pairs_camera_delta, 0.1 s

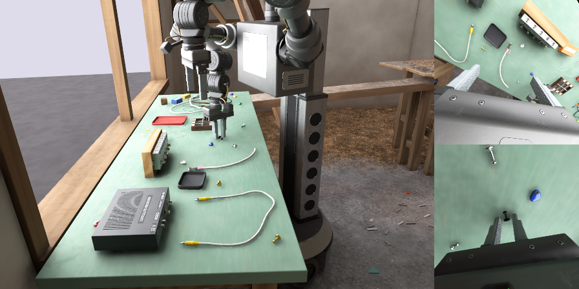R 10 -38 1307, 5 92 39, -85 25 -47, 24. L -59 -157 972, 5 92 39, -36 -35 87, 110. Base. Camera 1294, -5 -92 -39

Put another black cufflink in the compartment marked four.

R: position x=+0 y=+0 z=+0 rotation rx=-0.1 ry=+0.0 rz=+0.1 grip=-24 | L: position x=+0 y=+0 z=+0 | base forward=+0 left=+0 turn_left=+0.0
